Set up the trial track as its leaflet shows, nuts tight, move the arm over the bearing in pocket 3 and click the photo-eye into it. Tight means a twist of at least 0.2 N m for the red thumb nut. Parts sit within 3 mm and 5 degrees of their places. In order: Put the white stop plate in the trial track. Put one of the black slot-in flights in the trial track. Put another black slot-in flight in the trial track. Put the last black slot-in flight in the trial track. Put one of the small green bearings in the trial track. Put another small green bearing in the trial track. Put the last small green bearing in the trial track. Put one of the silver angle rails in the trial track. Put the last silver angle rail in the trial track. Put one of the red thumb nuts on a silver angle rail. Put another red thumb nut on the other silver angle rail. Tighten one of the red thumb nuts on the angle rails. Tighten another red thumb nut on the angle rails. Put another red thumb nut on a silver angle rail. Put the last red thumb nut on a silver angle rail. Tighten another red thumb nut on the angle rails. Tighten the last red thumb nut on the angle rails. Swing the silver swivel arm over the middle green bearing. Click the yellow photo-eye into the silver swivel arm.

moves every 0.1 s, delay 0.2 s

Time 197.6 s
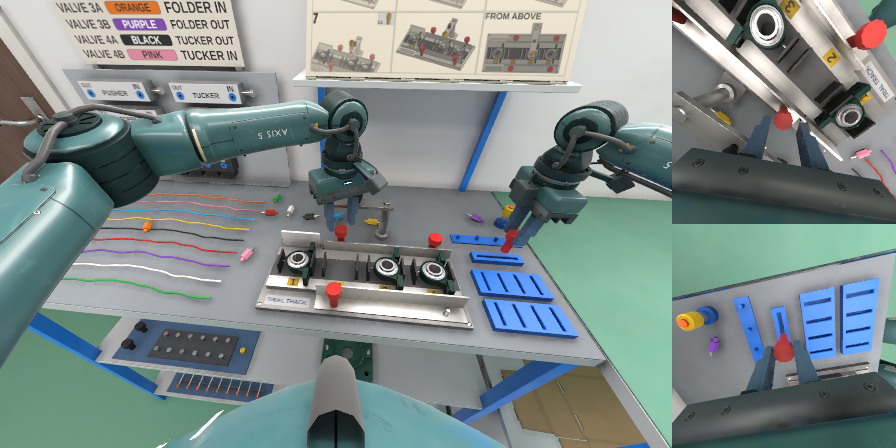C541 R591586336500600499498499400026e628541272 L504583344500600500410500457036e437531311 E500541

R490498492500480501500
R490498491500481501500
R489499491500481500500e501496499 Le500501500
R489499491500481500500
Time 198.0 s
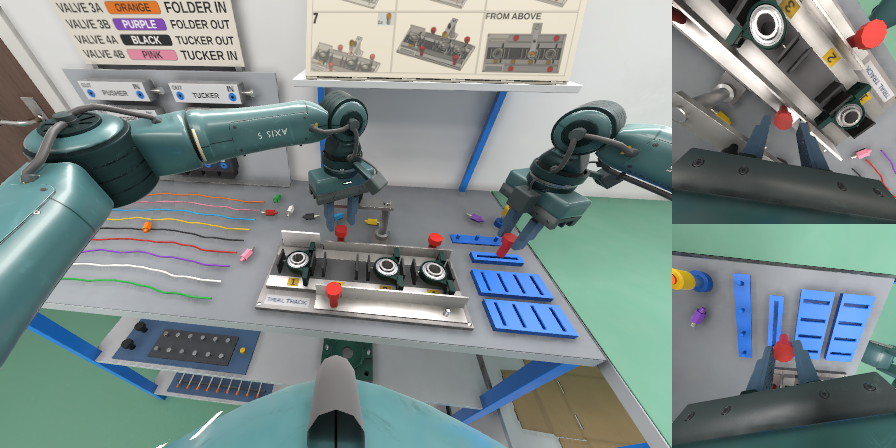C541 R587585332500600499526499404026e629541271 L504583344500600500410500457036e437531311 E500541

R489498492500481500500
R489498492500480500500
R489498492500480500500
R489498491500481500500
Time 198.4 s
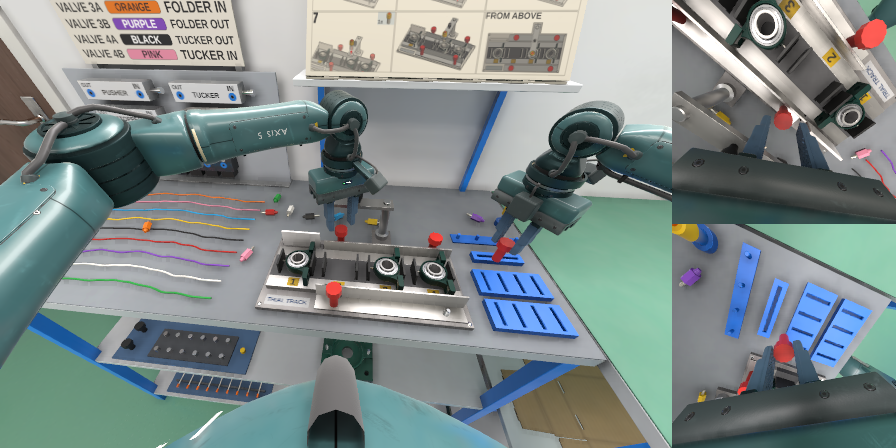C541 R583584328500600499552499415026e629540271 L504583344500600500410500457036e437531311 E500541

R489498491499481500500
R490498491499481500500
R490498491500481500500
R489498492500481500500
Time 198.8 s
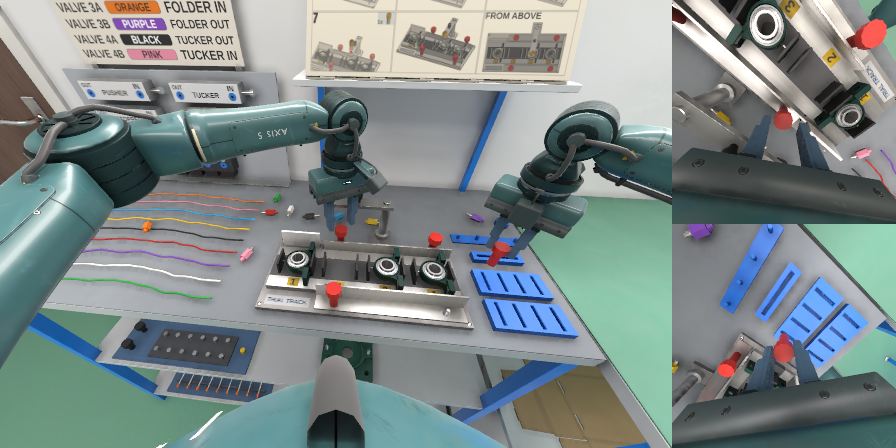C541 R578583325500600499574499433026e629540271 L504583344500600500410500457036e437531311 E500541

R489498492500481500500
R489499492500480500500
R490499491500480500500
R489498491500481500500
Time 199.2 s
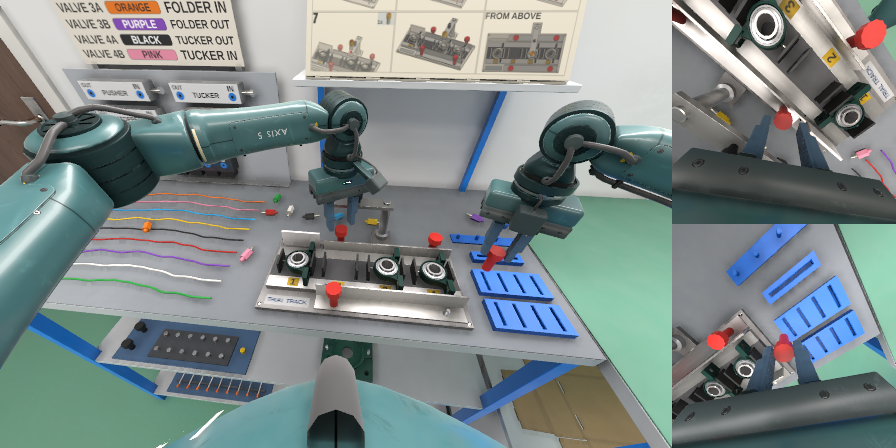C541 R574582321501600499590499456026e628540272 L504583344500600500410500457036e437531311 E500541

R489498491500481501500
R489498491500481501500
R490498492500481500500e498497503
R489498492500480500500e498497504
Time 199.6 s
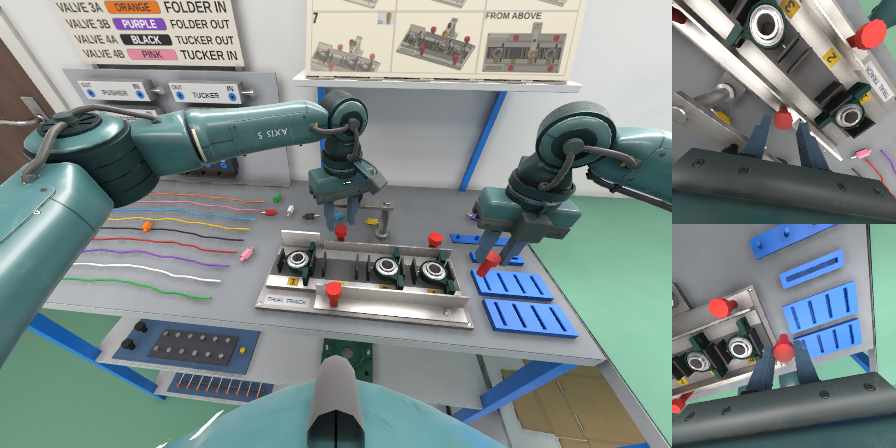C541 R569582318500600499599499483026e628540273 L504583344500600500410500457036e437531311 E500541

R490499492500482500500e497498504
R494500495500489500500e499500502
R498500498e499499501
hold
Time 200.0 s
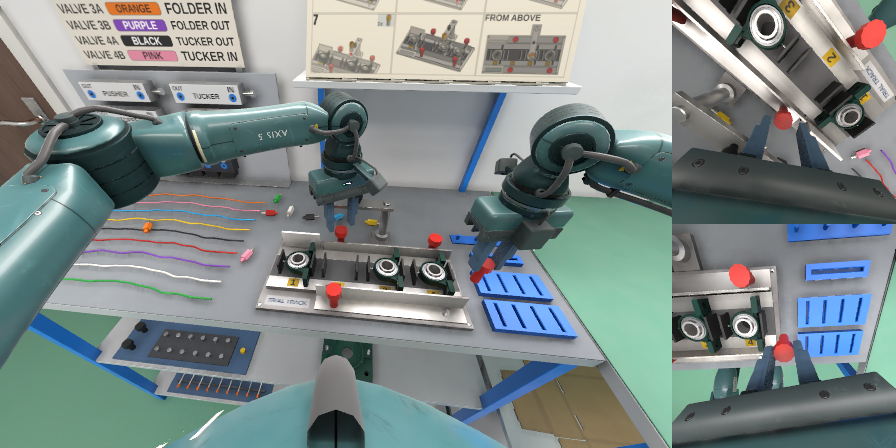C541 R565582314500600499599500511026e627539274 L504584344500600500410500457036e437531311 E500541

R500499500500500500500
hold
R499500500500499500500
R496500497500492500500
R492499493500485500500
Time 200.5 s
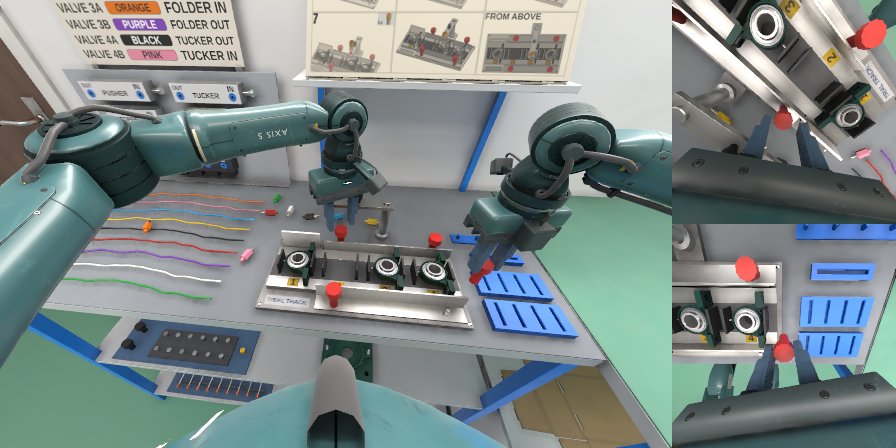C541 R564581314500600499599500515026e627539274 L504583344500600500410500457036e437531311 E500541

R489498491500481500500
R489498491500480500500
R490498492500481500500
R490498491500481500500
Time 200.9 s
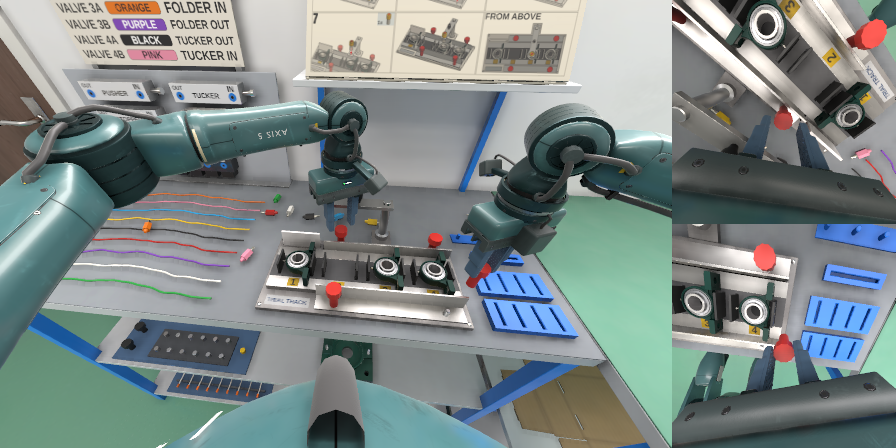C541 R561581311500600499595500532026e626539276 L504583344500600500410500457036e437531311 E500541

R489498491500480500500
R489499491500480500500
R490499492499481500500
R491500493499481500500
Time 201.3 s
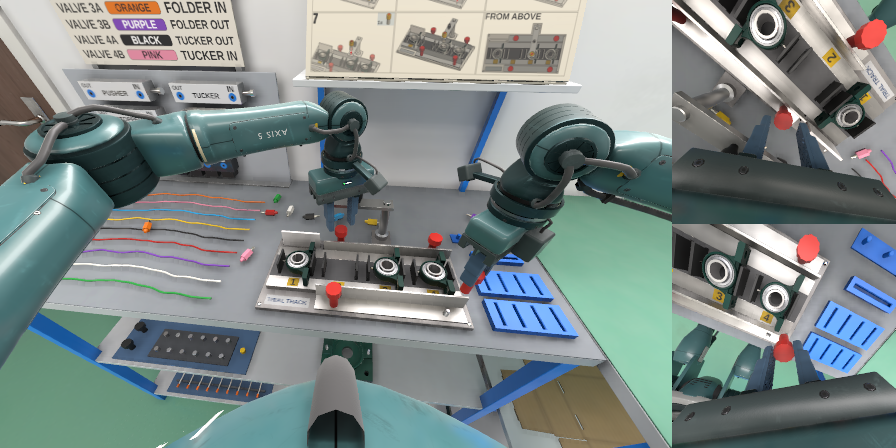C541 R557580308500600500582500558026e625539278 L504583344500600500410500457036e437531311 E500541

R492502494500482500500
R493504494500483500500e498498503
R494511495500489500500
R495517496
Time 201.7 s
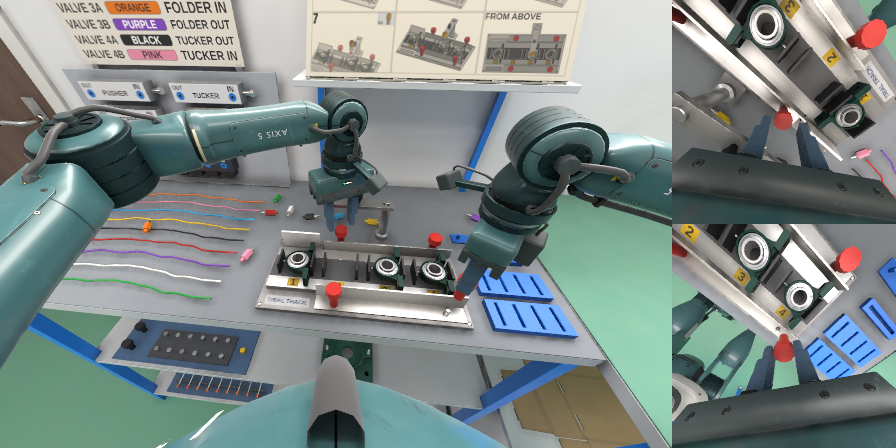C541 R553580304501600499563500578026e623539281 L504583344500600500410500457036e437531311 E500541

R497513497
R499505499
hold
hold
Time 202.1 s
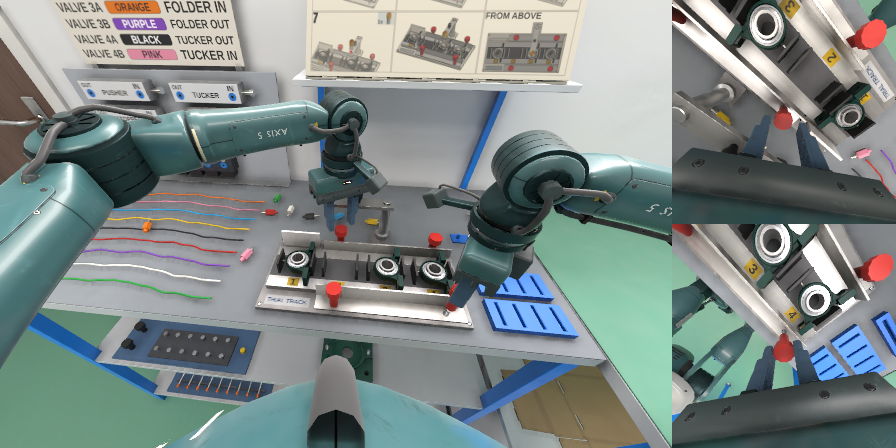C541 R551585303501600499555501583026e622540282 L504583344500600500410500457036e437531311 E500541

R500505501 L501507500
R499510501 L501512500
R499513501 L501515500
R500512500 L500512500
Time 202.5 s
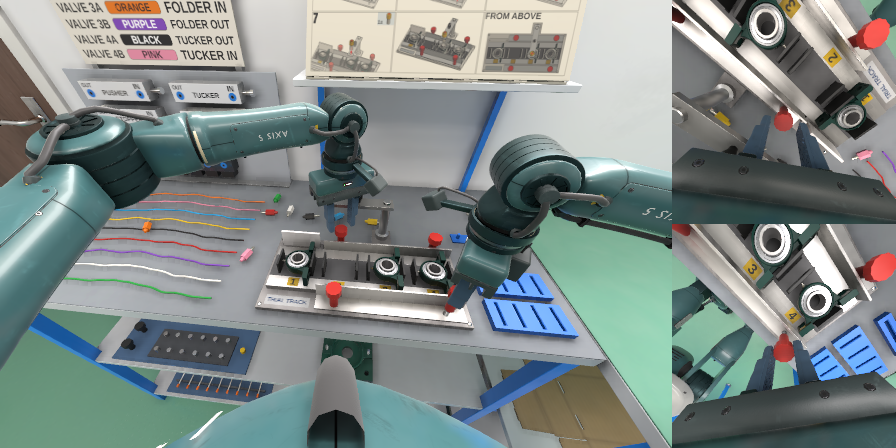C541 R551586303501600499555501583026e622541282 L504585344500600500410500457036e437531311 E500541

R500507500501499500500 L500508499
hold
hold
L500500501
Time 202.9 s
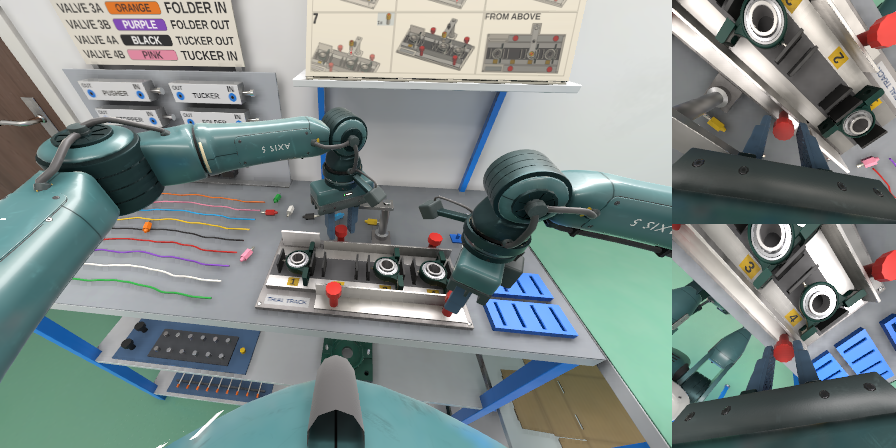C541 R551590303501600499555500584026e622543282 L505589344500600500410500457036e437534311 E500541

L500500501500501500463
hold
hold
hold
R499503500500504500500 L500500500500502500500
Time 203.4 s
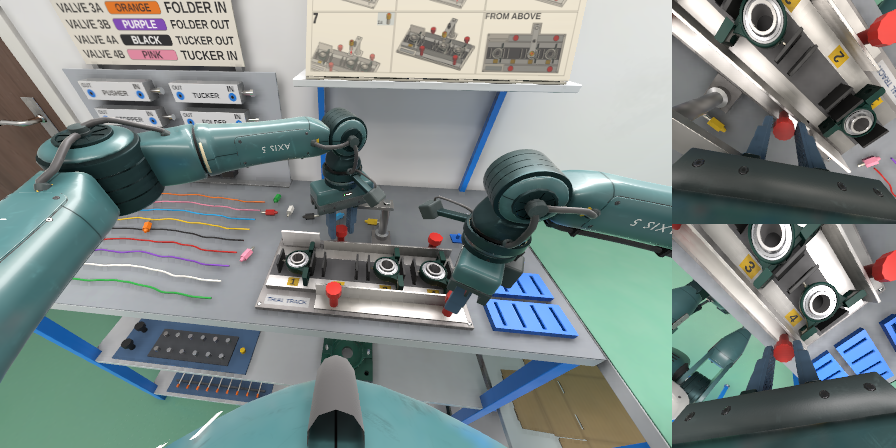C541 R551590303501600499555500584026e622543282 L505589344500600500409500458027e437534311 E500541

R499503501500522500500 L500500500500517500500
R499503501500543500500 L500500500499534500500
R499503501501554500500 L500500500499543500500
R499503501501557500500 L500500500500544500500
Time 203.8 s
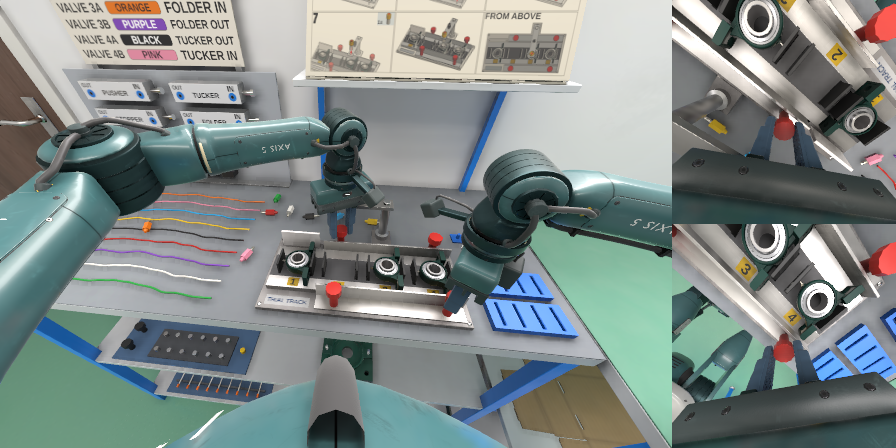C541 R551590303501600499565500576026e622543282 L505589344500600500406500467026e437534311 E500541

R499503501500556500500e501497500 L500500500500544500500
R499503501500556500500 L501500500500544500500
R499503500500556500500 L501500500500544500500
R499503500500556500500 L501500500500544500500
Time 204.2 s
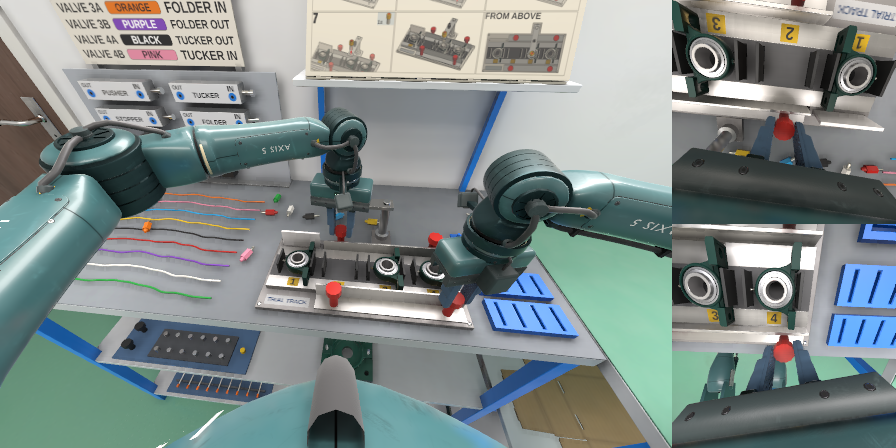C541 R551590303501600499598499518026e622542281 L504589344500600500402500520026e437535311 E500541

R499503501500556500500 L501500500500544500500
R499503501500557500500 L501500500500545500500
R499503501500556500500e501497500 L501500500500544500500
R499503500500556500500 L501500500500544500500
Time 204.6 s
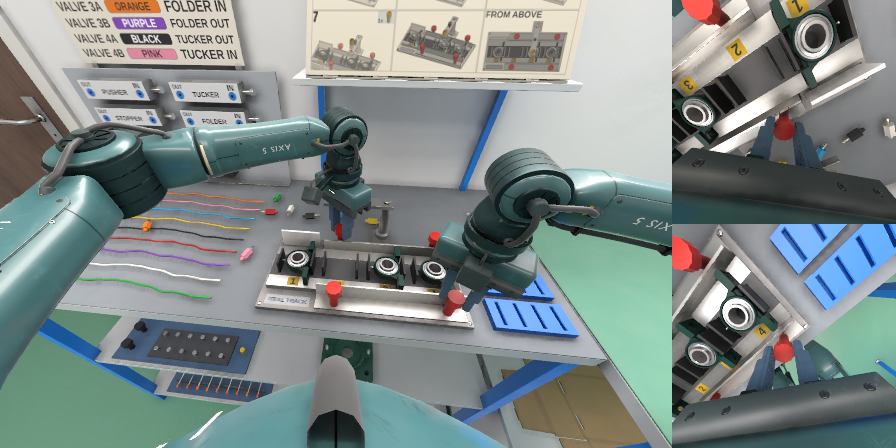C541 R551589303501600499575499434026e622542281 L504589344500600500440500580026e437536311 E500541

R499503500500557500500 L501499500500544500500
R499503501500557500500 L501499500500545500500
R499503501500557500500 L501499500500545500500
R499503501500556500500 L501499500500544500500
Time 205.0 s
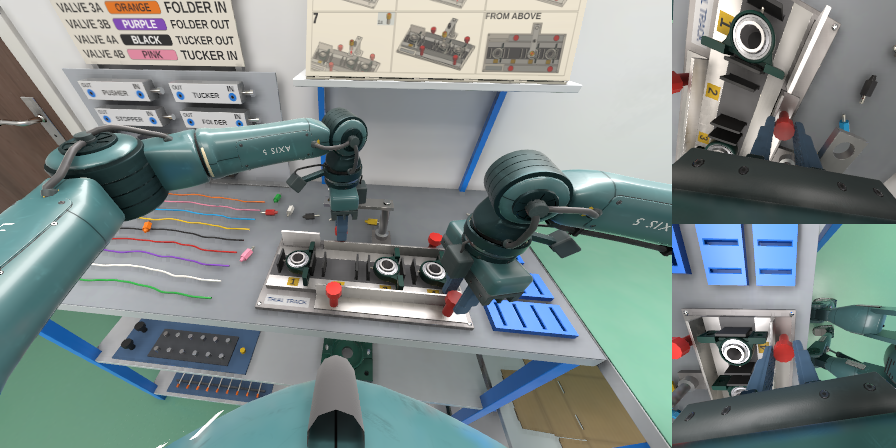C541 R551590303501600499505499400026e622541281 L504589344500600500498500600026e437536311 E500541

R499503501500556500500e500497501 L501499500500544500500
R499502500500557500500 L501499499499544500500
R499502501500557500500 L501499499499544500500
R499502501500556500500 L501499499500544500500
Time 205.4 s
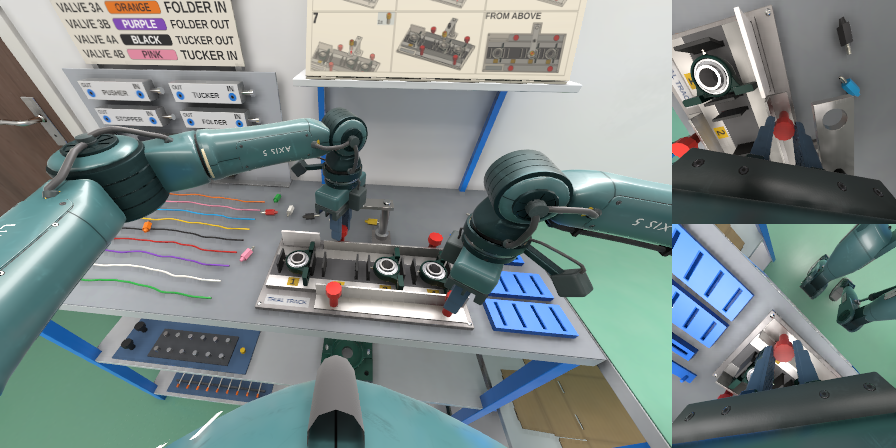C541 R551590303501600499431500427026e622541281 L504589344500600500559500581026e437537311 E500541

R499502501500556500500 L501499499499544500500
R499502501500556500500 L501499499499544500500
R499502501500557500500 L501499499500545500500
R499502501500557500500e500497500 L501499499499545500500e501500500
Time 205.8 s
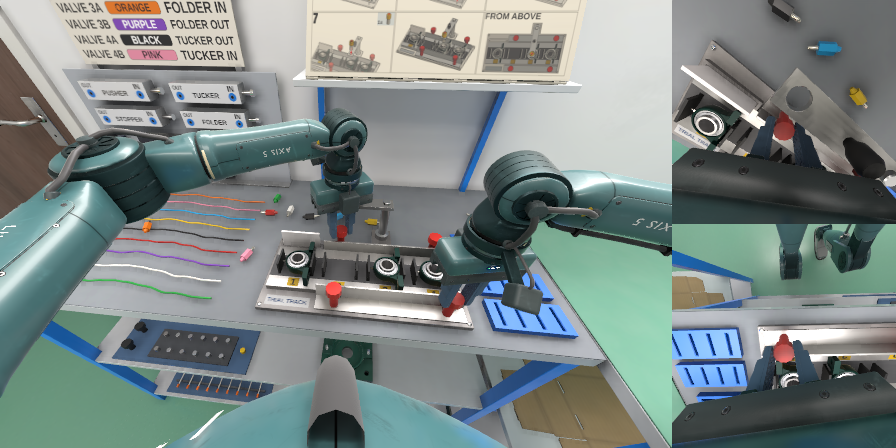C541 R551590303501600499400501498026e622541281 L504589344500600500595500531026e437537311 E500541

R499502501500557500500 L501499499499545500500
R499502501500557500500 L500499499500545500500
R499502501500556500500 L500499499500544500500
R499502500500553500500 L500499499499541500500
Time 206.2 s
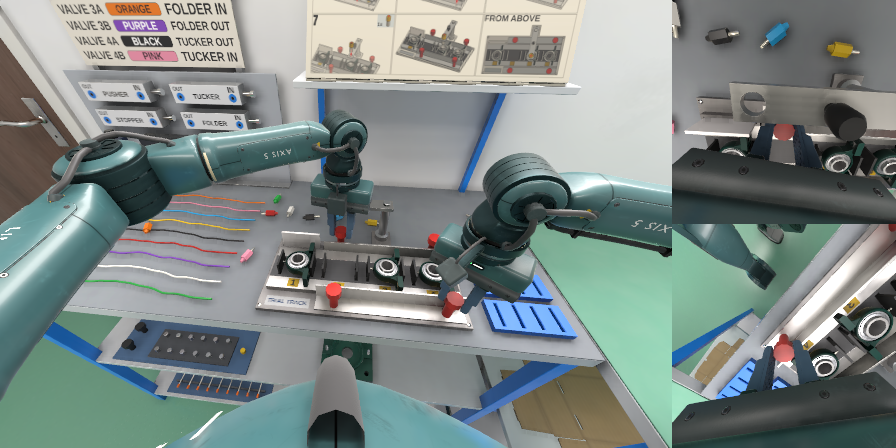C541 R551591303501600499430501572026e623541281 L505590344500600500594500467026e438538311 E500541

R499502500500535500500 L500499499499527500500
hold
R499502501500503500500
hold
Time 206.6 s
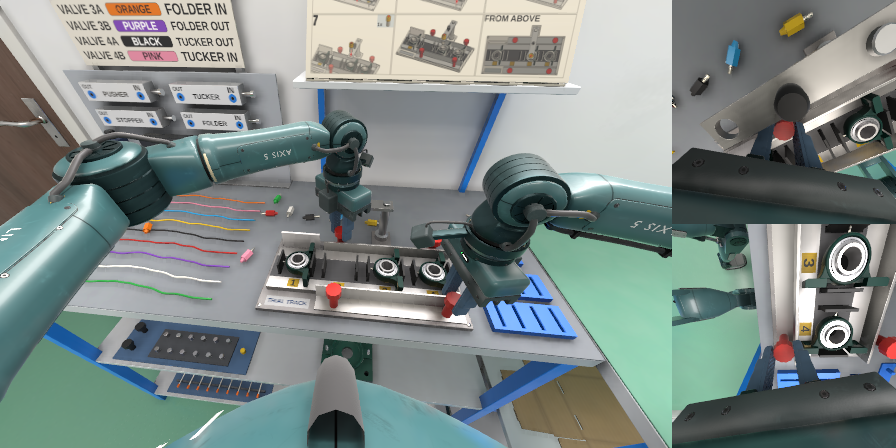C541 R551591303501600499491501600026e622541281 L505590344500600500564500423026e437539311 E500541

hold
R499502500500500500514 L500499499500500500514
R499502500500500500507 L500499499500500500506
hold
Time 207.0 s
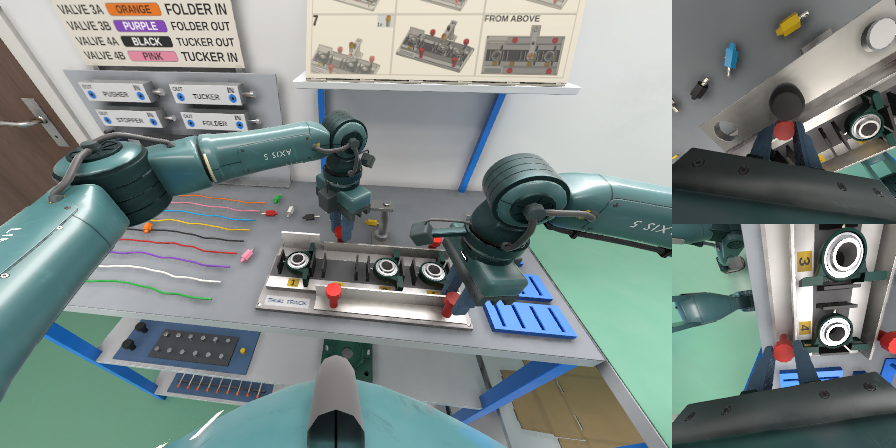C541 R551591303501600499493501600026e622541281 L505590344500600500563500422026e437539311 E500541

hold
R500500500500496500500 L500500500499496500500
R500500500500478500500e501497499 L500500500499477500500e501501500
R500500501500457500500 L500500500500457500500
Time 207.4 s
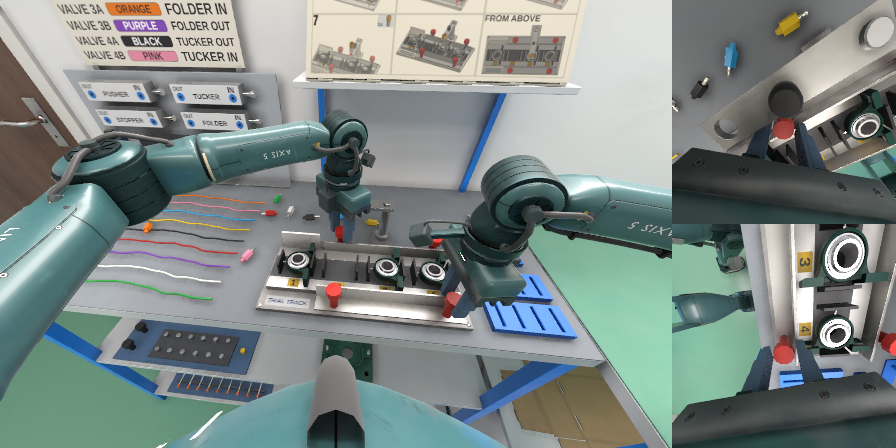C541 R551591303501600499493501600033e622542281 L505590344500600500563500422032e437538311 E500541

R500499501500447500500 L500500500500447500500
R500500500500444500500 L500500500500444500500
R500500500500444500500 L500501500500444500500
R500500500500443500500e501499499 L500501500500443500500e500501500
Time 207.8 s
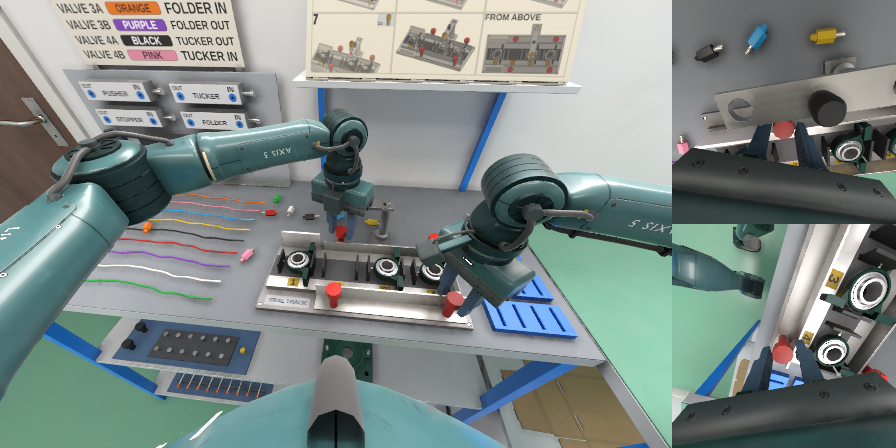C541 R551591303501600499445501584033e622541281 L505589344500600499593500463032e437538311 E500541

R500500500500444500500 L500500500500444500500e500496500
R501500500500445500500 L500500500500444500500
R500500500500444500500 L500499499500444500500
R500500500500444500500 L500501499500444500500
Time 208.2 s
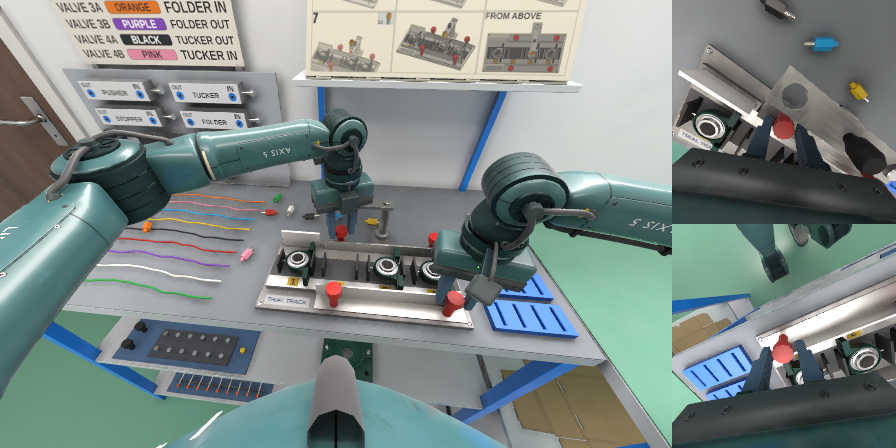C541 R551591303501600499402501518033e622541281 L505589344500600499591500542032e437538311 E500541

R500500500500444500500 L500500500500445500500
R500500499500444500500 L500500501500445500500
R500500500500444500500 L500500500500443500500
R500500500500444500500e501498500 L500500500500444500500
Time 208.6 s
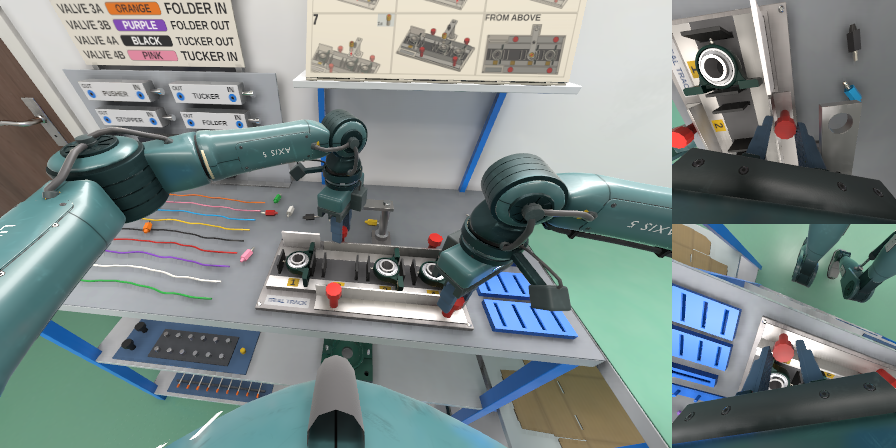C541 R551591303501600499418500442033e622542281 L505590344500600500533500594032e437537311 E500541

R500500500500443500500 L500500500500444500500e501495500
R500500500500444500500 L500500500500444500500
R500500500500444500500 L500499500500444500500
R500500500500445500500 L500500500500444500500
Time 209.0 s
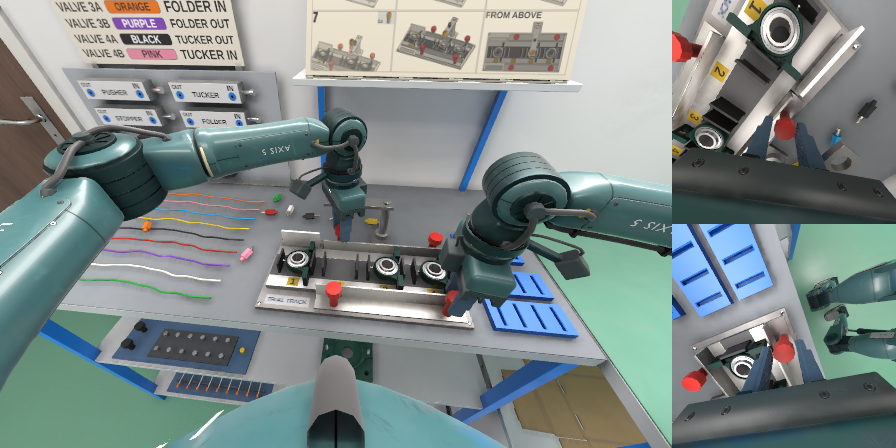C541 R551590303501600500486500401033e622541281 L505589344500600500455500589032e437536311 E500541

R500500500500444500500 L500500500500444500500
R500500500500444500500 L500500500500444500500
R500500500500444500500 L500500500499444500500
R500500500500444500500e500497500 L500500500499443500500
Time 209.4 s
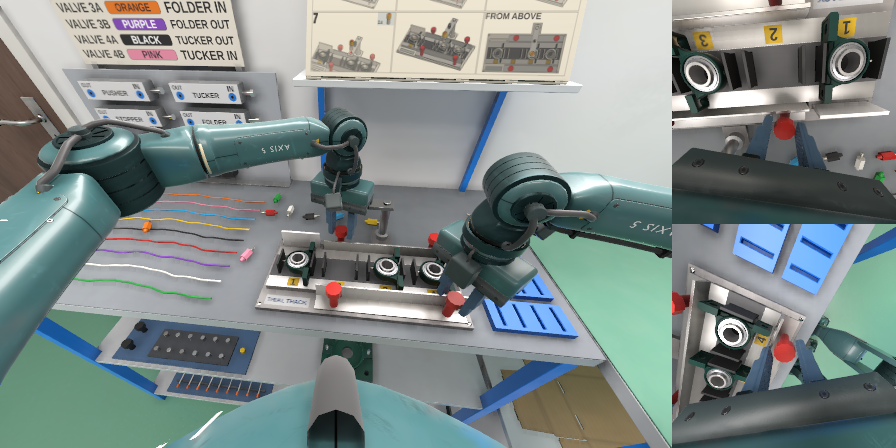C541 R551590303501600500562499421033e622542281 L505589344500600500404500529032e437535311 E500541

R500500500500444500500 L500500500500444500500
R500500500500443500500 L500500500500444501500
R500500500500444500500 L500500500500444501500
R500500500500444499500 L500500500500444500500
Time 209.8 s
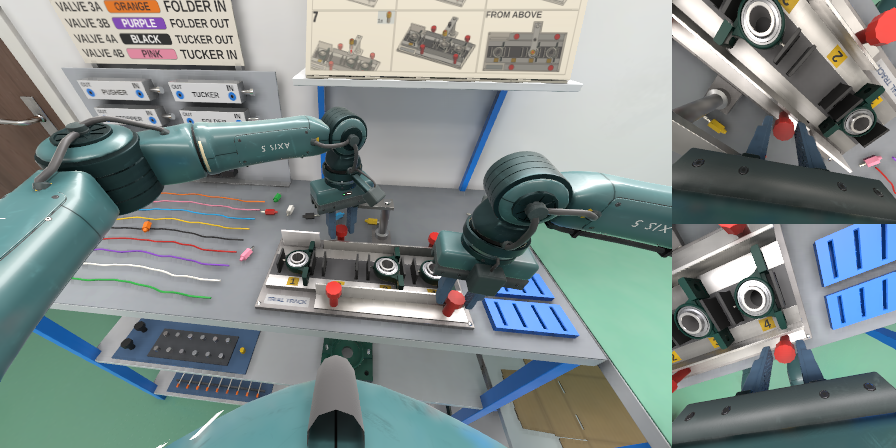C541 R551590303500600500599500490033e622542281 L505589344500600499413500451032e437534311 E500541

R500500500500444499500 L500500500500444500500
R500500500500447500500e500499500 L499500501500447500500e501494500
R501500500500466500500 L500500501500466500500
R500500500500487500500 L500500500500487500500
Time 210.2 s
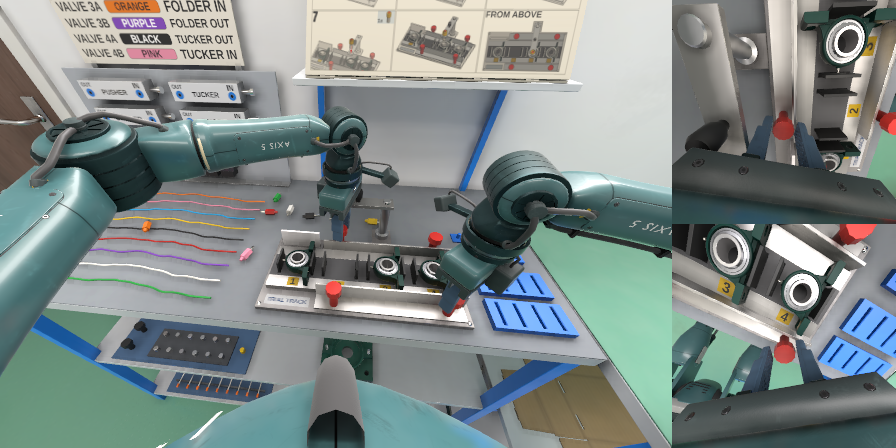C541 R551590303501600500576500565033e622543282 L505589344500600500475500403032e437532311 E500541

hold
L500500500
R500500500500500500467 L500500500500500500468
hold
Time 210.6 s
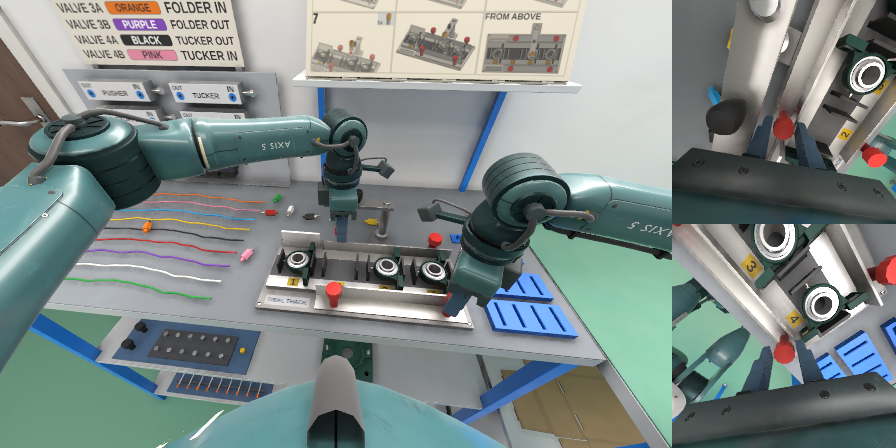C541 R551591303501600499553500585033e622543281 L505589344500600500506500400032e438532311 E500541

L500500500
R500500500
R500500500500504500500 L500500500500504500500
R500500500500523500500 L500500500500523500500
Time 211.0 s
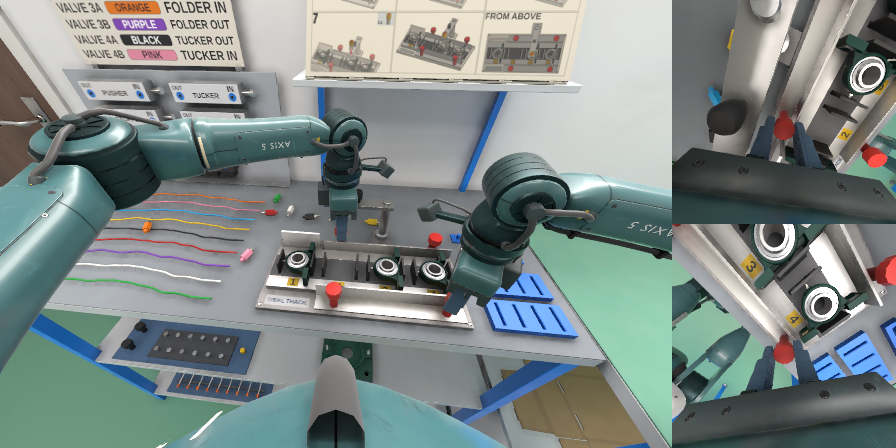C541 R551590303501600499553500585026e622543281 L505589344500600500506500400026e438532311 E500541

R500500500500543500500 L500500500500543500500
R500500500500553500500 L500500500500553500500
R500500500500556500500e502497499 L500500500500556500500
R500500500500557500500 L500500500500556500500
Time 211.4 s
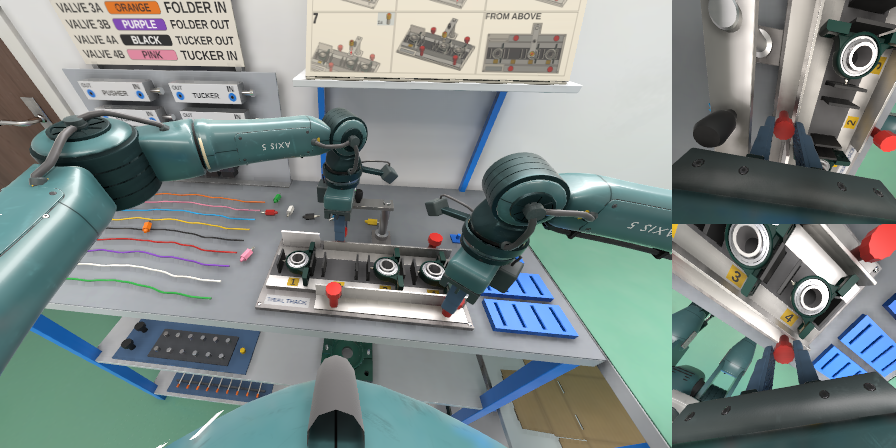C541 R551590303501600499576500565026e622543281 L505589344500600500475500403026e438532311 E500541

R500500500500556500500 L500500500500555500500
R499500500500556500500 L500500500500556500500
R499499500500555500500 L500500500500556500500
R499499500500557500500e501497500 L500500500500557500500
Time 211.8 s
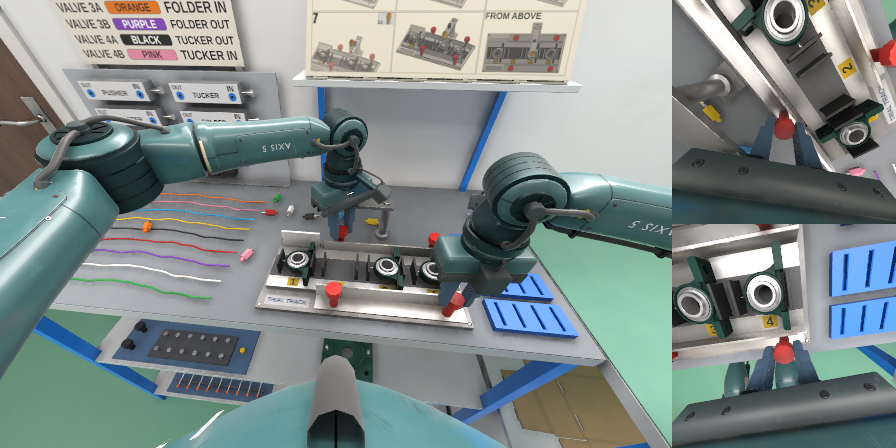C541 R551590303501600499599499489026e622543281 L504589344500600500413500451026e438534311 E500541

R499499500500557500500 L500500500500557500500
R499499500500556500500 L501500500500556500500
R499499500500556500500 L501499500500556500500
R498499500500555500500 L501499500500555500500
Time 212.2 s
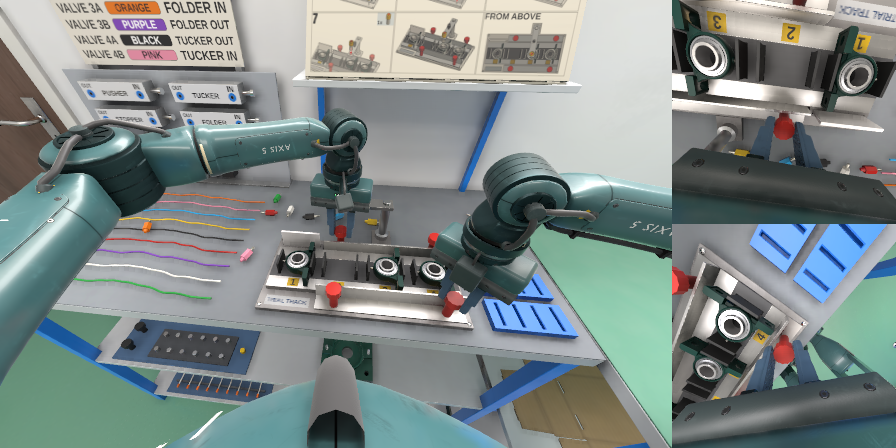C541 R551591303501600499561499421026e622542281 L504589344500600500404500529026e437535311 E500541

R498499500500556500500e499496501 L501499500500556500500e501500500
R498499500500556500500 L501499500500557500500
R498499501500557500500 L501499500500557500500
R498499501500557500500 L501499500500557500500
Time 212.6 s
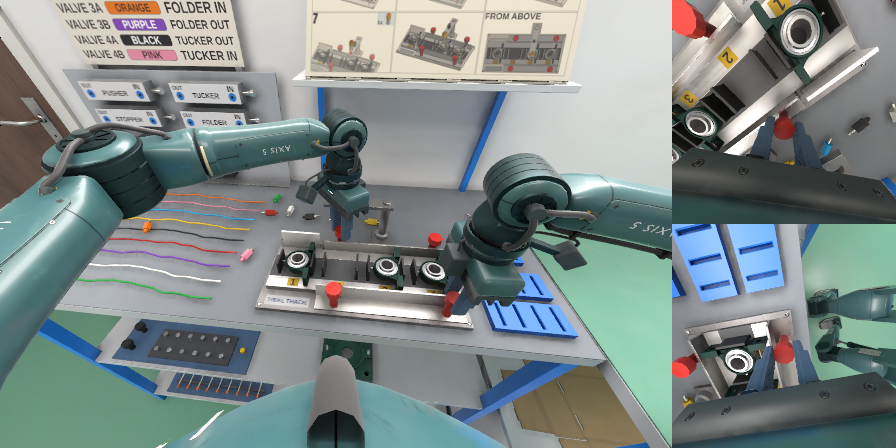C541 R551591303501600499486499401026e622542281 L504589344500600500454500589026e437535311 E500541

R498499501500556500500 L501499500500556500500
R499499501501556500500e500497501 L501499500499556500500
R499499501501556500500 L501499500500556500500
R499499502501557500500 L501499499500557500500
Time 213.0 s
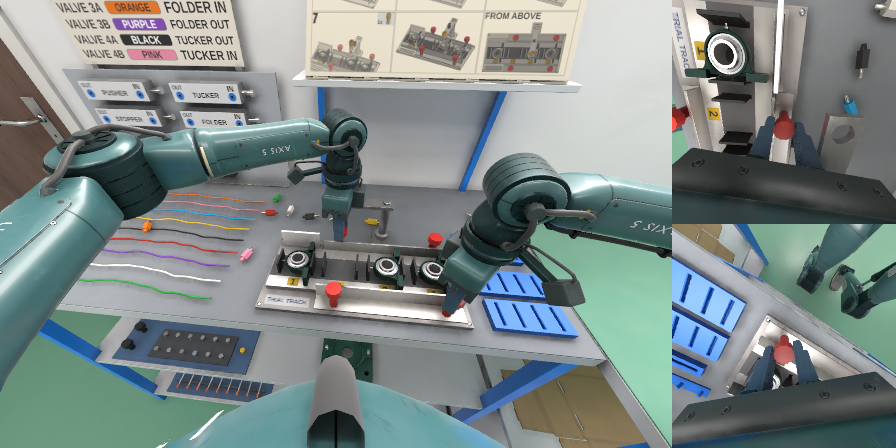C541 R551591303501600499418500442026e622542281 L504589344500600500533500594026e437536311 E500541

R499499502501556500500 L501499500500556500500
R499499502501556500500e500498501 L501499500500557500500
R499499502501556500500 L501499499500556500500
R500499501501557500500 L501499499500556500500
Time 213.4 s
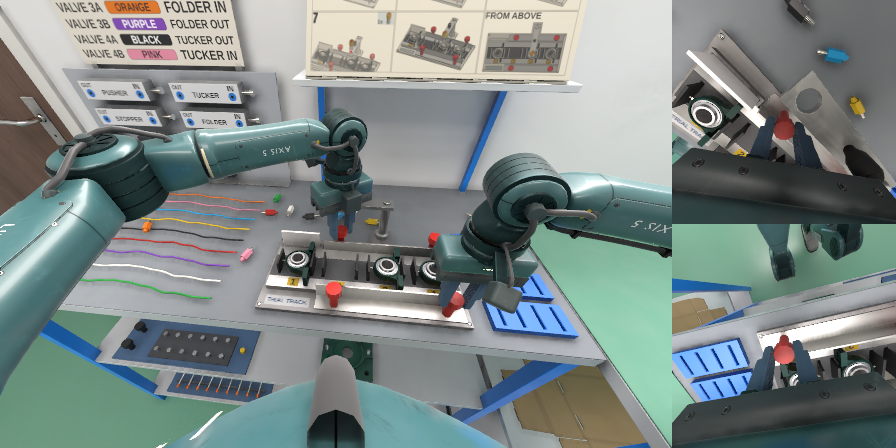C541 R551591302501600499402501519026e622541281 L504589344500600500591500542026e437537311 E500541

R500499501501557500500e500497501 L501499499500556500500
R500499501500556500500 L500499499500556500500
R500499501500552500500 L500499500500553500500
R500499501500534500500 L500499500500534500500
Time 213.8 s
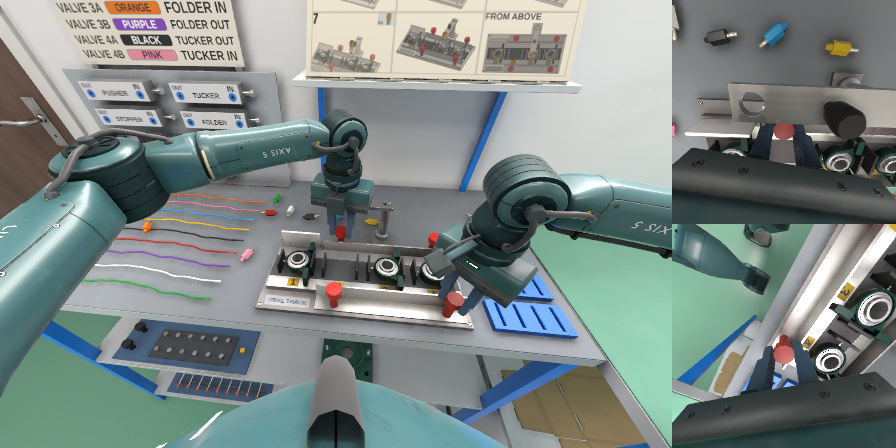C541 R551591302500600499446501584026e623541281 L505590344500600500593500463026e437538311 E500541

L500499500500514500500
hold
hold
R500499501500500500500
